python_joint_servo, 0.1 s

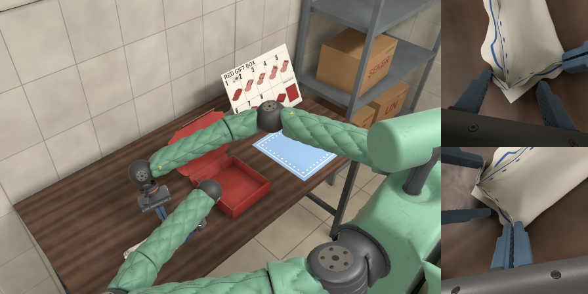R joints 87 -6 -103 64 -61 89 -86, 713 294 20, -49 -3 -87, 39 89 -24, 2. L joints 75 53 -92 127 53 -106 -44, 631 284 17, 22 45 -87, 89 -45 0, 61. Torso joints 609. Base. Camera -81 777 1214, 53 -51 -68, -70 -72 0
right.servo_j([1.515, -0.106, -1.798, 1.115, -1.067, 1.558, -1.509])
right.gripper.move(0.002)
left.servo_j([1.309, 0.933, -1.611, 2.220, 0.928, -1.858, -0.766])
left.gripper.move(0.061)
torso.move(0.609)
base.move(0.000, 0.000, 0.000)

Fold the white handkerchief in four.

right.gripper.move(0.005)
left.servo_j([1.305, 0.932, -1.613, 2.219, 0.924, -1.855, -0.765])
